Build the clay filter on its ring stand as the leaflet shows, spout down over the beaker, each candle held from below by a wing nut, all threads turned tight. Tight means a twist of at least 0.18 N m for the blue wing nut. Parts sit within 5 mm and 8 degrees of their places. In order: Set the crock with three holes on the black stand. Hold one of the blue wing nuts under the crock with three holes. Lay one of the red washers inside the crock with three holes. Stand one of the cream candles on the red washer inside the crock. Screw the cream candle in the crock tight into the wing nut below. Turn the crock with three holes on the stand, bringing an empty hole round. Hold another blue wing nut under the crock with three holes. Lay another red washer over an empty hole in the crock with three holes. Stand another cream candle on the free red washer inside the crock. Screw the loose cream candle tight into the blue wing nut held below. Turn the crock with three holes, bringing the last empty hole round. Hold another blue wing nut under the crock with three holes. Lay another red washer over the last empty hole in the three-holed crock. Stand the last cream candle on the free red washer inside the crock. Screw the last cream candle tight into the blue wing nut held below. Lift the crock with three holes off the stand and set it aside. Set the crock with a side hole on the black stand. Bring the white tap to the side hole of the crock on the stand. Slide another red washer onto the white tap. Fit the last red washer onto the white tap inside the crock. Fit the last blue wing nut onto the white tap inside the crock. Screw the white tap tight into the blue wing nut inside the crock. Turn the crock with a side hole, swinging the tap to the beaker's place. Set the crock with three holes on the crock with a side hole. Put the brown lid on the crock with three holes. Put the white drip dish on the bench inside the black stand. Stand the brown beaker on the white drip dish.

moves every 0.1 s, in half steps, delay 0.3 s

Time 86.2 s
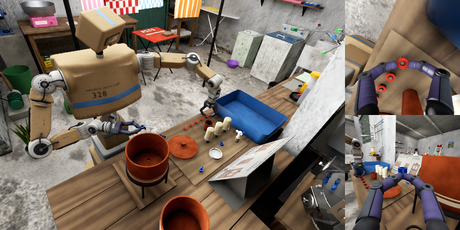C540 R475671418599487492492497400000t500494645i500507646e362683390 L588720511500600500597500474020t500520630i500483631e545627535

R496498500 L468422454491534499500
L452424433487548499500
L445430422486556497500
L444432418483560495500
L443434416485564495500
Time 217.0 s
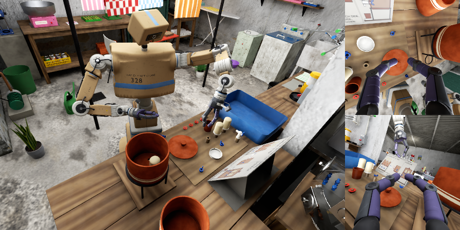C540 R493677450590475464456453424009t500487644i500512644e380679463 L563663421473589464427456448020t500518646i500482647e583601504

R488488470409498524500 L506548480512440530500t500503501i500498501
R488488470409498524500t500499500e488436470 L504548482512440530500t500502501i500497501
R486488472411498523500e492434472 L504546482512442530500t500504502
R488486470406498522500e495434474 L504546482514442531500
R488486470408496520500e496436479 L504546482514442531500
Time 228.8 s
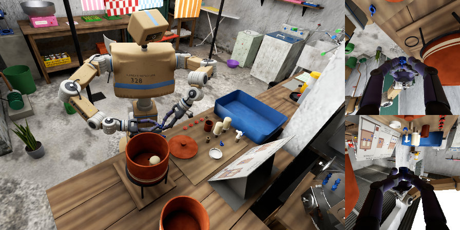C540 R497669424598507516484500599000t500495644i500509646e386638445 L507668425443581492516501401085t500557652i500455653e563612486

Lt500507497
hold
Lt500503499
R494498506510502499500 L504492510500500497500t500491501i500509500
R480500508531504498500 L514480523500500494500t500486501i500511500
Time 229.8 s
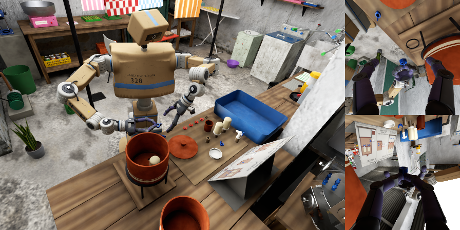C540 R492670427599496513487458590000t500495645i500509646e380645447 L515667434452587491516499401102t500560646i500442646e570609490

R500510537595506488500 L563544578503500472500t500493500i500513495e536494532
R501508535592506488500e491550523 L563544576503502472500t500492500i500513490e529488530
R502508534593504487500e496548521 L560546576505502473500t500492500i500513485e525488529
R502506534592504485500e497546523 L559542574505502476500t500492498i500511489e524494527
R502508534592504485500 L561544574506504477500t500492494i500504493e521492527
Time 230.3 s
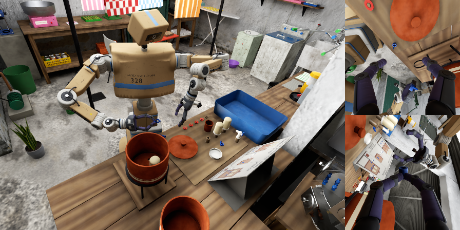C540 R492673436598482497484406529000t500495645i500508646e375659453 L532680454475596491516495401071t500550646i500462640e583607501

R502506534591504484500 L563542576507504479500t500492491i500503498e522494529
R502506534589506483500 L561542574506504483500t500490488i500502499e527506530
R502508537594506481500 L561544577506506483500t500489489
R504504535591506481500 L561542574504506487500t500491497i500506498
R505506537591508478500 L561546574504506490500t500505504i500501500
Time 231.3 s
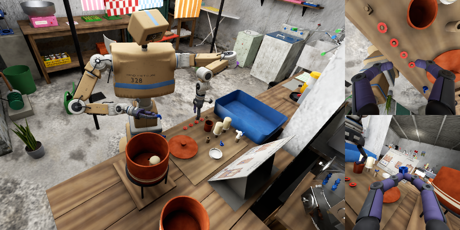C540 R494677452590489457456479413000t500495644i500508646e378684468 L563704490499600499506499400044t500533633i500473630e601614522

Lt500498499i500499500
R497498500 Lt500499500i500499501
R499498501500500500500 L499496501
hold
Li500499500
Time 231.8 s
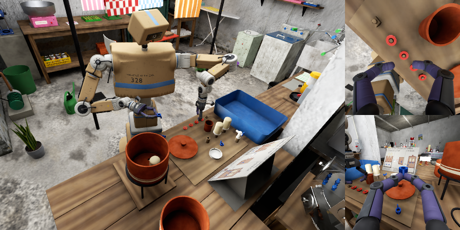C540 R494678455587494452452505412000t500495644i500508646e381689473 L567710494500600501505501400037t500528630i500474630e604619524

hold
hold
R496498501 L496496499
L493496499
R496496501
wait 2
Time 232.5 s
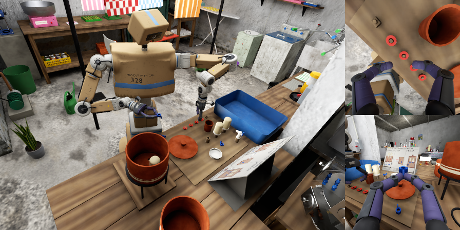C540 R494678455587495452452505412000t500495644i500508646e381689473 L567710494500600500505500400039t500528630i500472631e603619524

hold
Rt500524484i500464475
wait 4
L499520499
L499542496
L499548496499500501500
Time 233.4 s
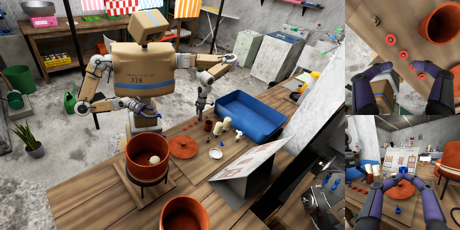C540 R494678455587495452452505412000t500495644i500509646e381689473 L566710494500600500505500400039t500528630i500472631e603619524

L497542500
L497532503e496514490
L499522501e496508490
hold
L497500503
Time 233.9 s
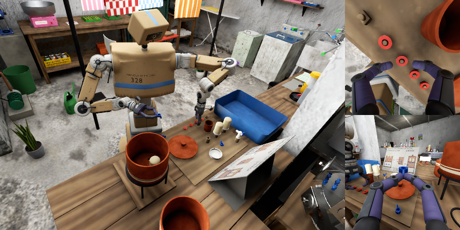C540 R494678455587495452452505412000t500495644i500509646e381689472 L566722493500600500505500400039t500528630i500472631e603625521

hold
Lt500495500i500505500
hold
Lt500495500i500505500
Li500505500
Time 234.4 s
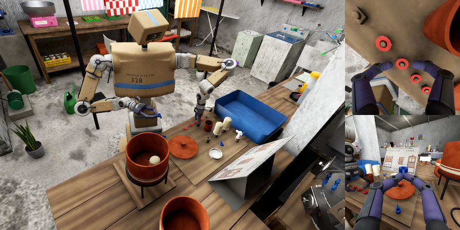C540 R494678455587495452452505412000t500495644i500509646e381688473 L566723493500600500505500400035t500526630i500474631e603625520

Lt500498500i500505500
Lt500498500i500505500
Lt500497500i500505500
Lt500497500i500505500
Lt500496500i500501500
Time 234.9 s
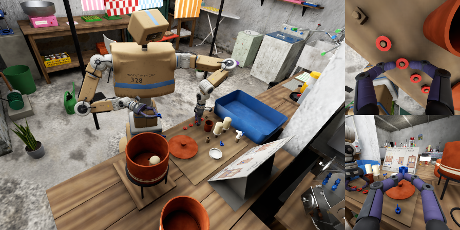C540 R494678455587495452452505412000t500495644i500509646e381688473 L566723493500600500505500400024t500521630i500481631e603625520

Lt500500499i500503499
Lt500498498i500506497
hold
Lt500497499i500506498
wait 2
L499494501
L499490501
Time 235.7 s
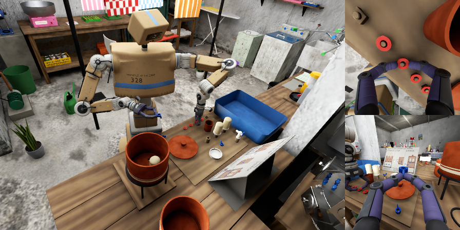C540 R494678455587495452452505412000t500495644i500509646e381688473 L566723493500600500505500400021t500520630i500483631e603625520

L497488500
L497488500
L497486500
L497482500
L496458493500506497500
L492432483500516497500
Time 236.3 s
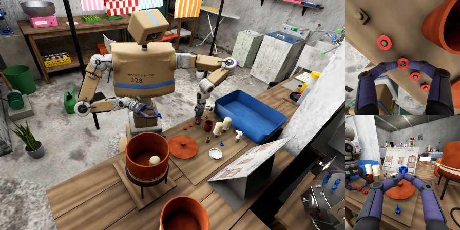C540 R494678455587495452452505412000t500495644i500509646e381688473 L566720493499600500505500400020t500520630i500483631e603624521

L482416462500532497500
L474416442500544494500
L467416429500552494500e447428451
L465416425499556496500e437422455
L468418425497558494500e442432467
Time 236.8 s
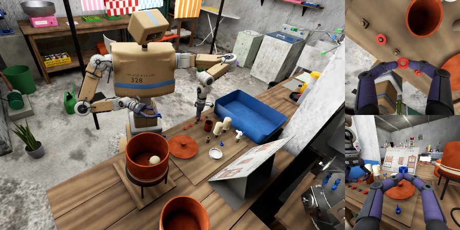C540 R494678455587494452452505412000t500495644i500509646e381688473 L563702483503600499479499402020t500520630i500483631e599614517

L468418425496560496500e445446470
L468420428494560497500
L468418425492562497500
L471420428490562496500
L470418426489564494500
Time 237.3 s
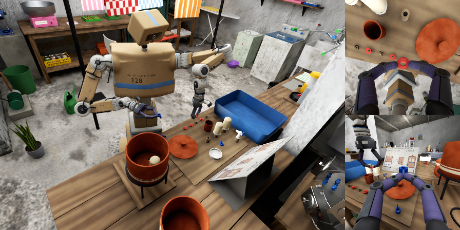C540 R494678455587494452452505412000t500495644i500509646e381689473 L555683465504600495436499423020t500520630i500483631e584597509

L468420428489562494500
L468420428487562496500
L470418426486560494500
L472422429486556494500
L474430436486548494500
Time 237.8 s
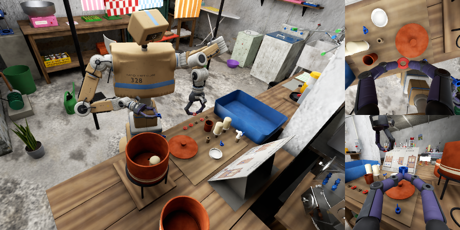C540 R494678455587494452452505412000t500495644i500509646e381689473 L547662445502599484405497470020t500520630i500483631e570587505

L478440449489540494500
R500498503 L489464472493522496500
L496486490i500506496
hold
hold
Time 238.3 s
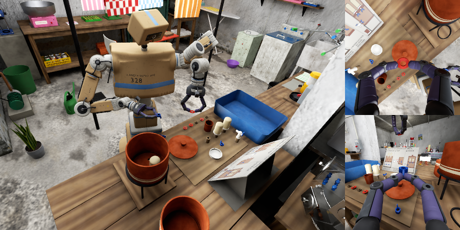C540 R494678455587494452452505412000t500495644i500509646e381689473 L541647429499597475400501508020t500520630i500483631e556582502

hold
hold
L500500506
L501500507
hold
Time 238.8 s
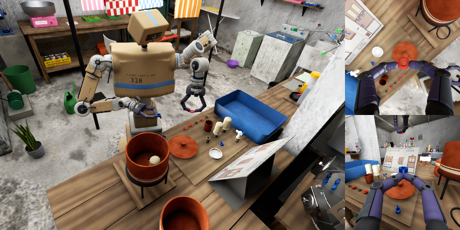C540 R494678455587494452452505412000t500495644i500509646e381689473 L541647429499597474400501508020t500521631i500484630e556582502

hold
hold
B501498500
B504491502
L499498501 B509480503
Lt500496498i500505498 B514469505
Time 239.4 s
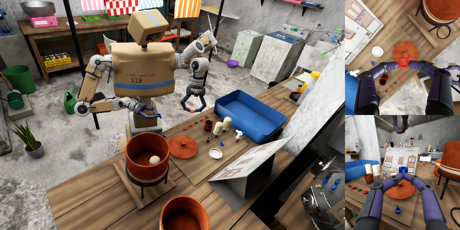C540 R494678455587494452452505412000t500495644i500509646e381689472 L542647430499597474400501508020t500521631i500484630e556582502

B518460506
B522452508
B525445509
B526441509
B528437509
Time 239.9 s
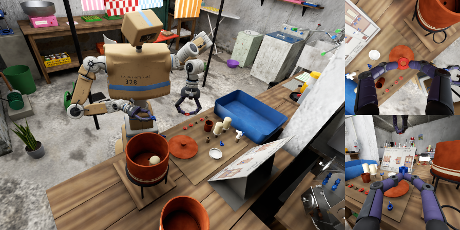C540 R483678445588494453453505412000t500495644i500509646e367689459 L531647421499597474400501506020t500520631i500483630e542583492

B529437510
B527441509
B525444508
B523449508
B520457507
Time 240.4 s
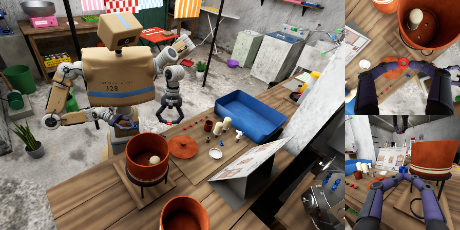C540 R457678421590494457457505410000t500495644i500509646e343689434 L506647399500597474400501502020t500520631i500483630e517582473

B515467505
B510477503
B505488502
hold
hold
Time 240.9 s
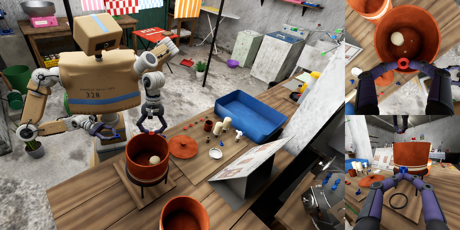C540 R443678408591494459459505409000t500495644i500509646e329689417 L492647386501597474400501500020t500520631i500483630e502582460

hold
hold
hold
hold
hold
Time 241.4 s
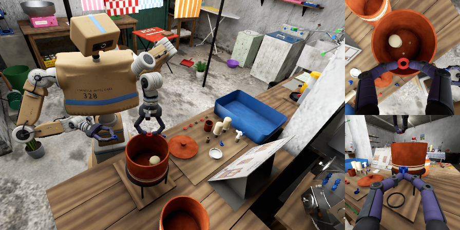C540 R442678407591494459459505409000t500495644i500509646e328689416 L491647386501597474400501500020t500520631i500483630e500582459

L500526503506500500500
Rt500525483i500464476 L498556504511500501500
L497576503514500501500
L497582503516502500500
L498578504514502501500
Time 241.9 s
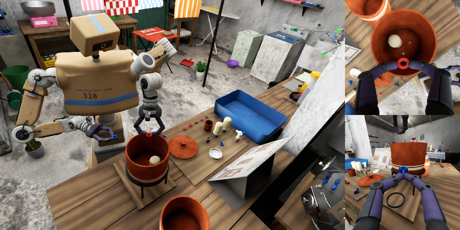C540 R442678407591494459459505409000t500495644i500509646e328689416 L491653386500598478400500500020t500520631i500483630e501585457

L498564504511500501500
L498536504
hold
L500498506500500500500
Lt500496497i500504499
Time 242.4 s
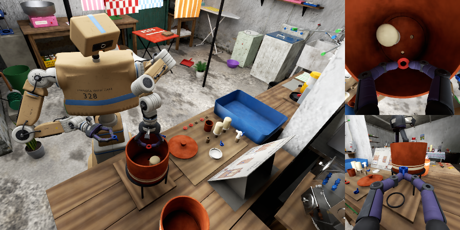C540 R442678407591495459459505409000t500495644i500509646e328689416 L491671386500599489400500501020t500520631i500483630e500594449

hold
hold
hold
L500496503
L498496501
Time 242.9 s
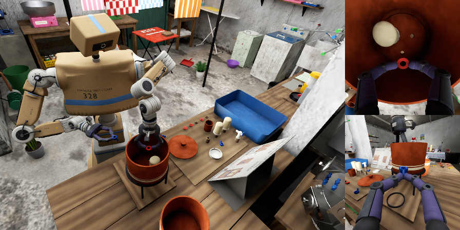C540 R442678407591494459459505409000t500495644i500509646e328689416 L491671386500599489400500501020t500520629i500483631e500594449

Li500506497
hold
hold
hold
hold
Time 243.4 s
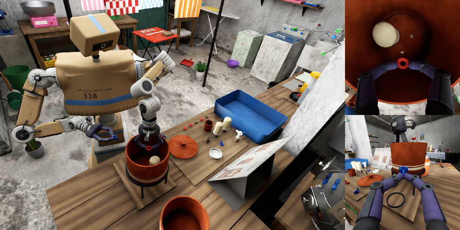C540 R442678407591494459459505409000t500495644i500509646e328689416 L491670386500599489400500501020t500520629i500483631e500594449

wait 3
L501526502504504499500
L503556500510508499500
L503574500514512498500
L503572500514512498500
L501556502
L500540503503504500500
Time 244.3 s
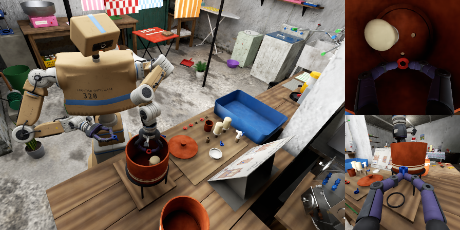C540 R442678407591495459459505409000t500495644i500509646e328689416 L491680386500600496400500506020t500520629i500483631e498600445

L500524506
L501518504t500498499i500507496
L500508503
hold
hold
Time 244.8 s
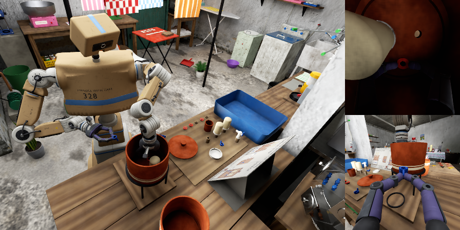C540 R442678407591494459459505409000t500495644i500509646e328689416 L491691386500600500400500510021t500520629i500483631e497606441

hold
Lt500498499i500503499
L500494503499498498500t500499500i500500501
L500492503t500502500i500498500
L498492504t500505500i500495500
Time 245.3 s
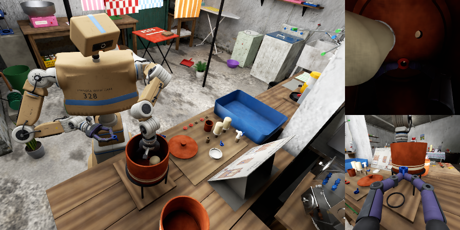C540 R442678407591494459459505409000t500495644i500509646e328689416 L491692386500600500400500510021t500521630i500484630e497606441

L498492504i500494500
L501490504t500502500i500495500
L501488504t500499500
L500484503
L498460504496500501500
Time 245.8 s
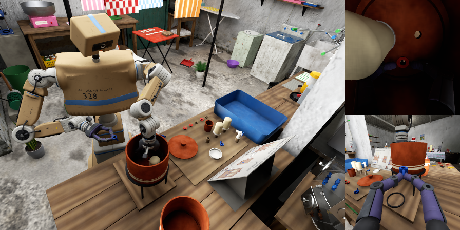C540 R442678407591494459459505409000t500495644i500509646e328689416 L491690386501600500400501509030t500525630i500478631e496605441

L498430504493500501500
L500404506486500502500
L500394506481500503500
L501390507478500502500
L500392506478500502500
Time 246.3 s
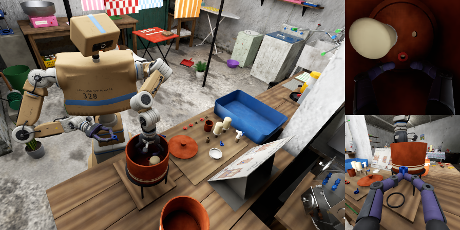C540 R442678407591494459459505409000t500495644i500509646e328689416 L491677385500600494400501509030t500524630i500477631e498597446

L498404504483500501500
L500422503488500502500
L500456503493500501500
L500482503
hold
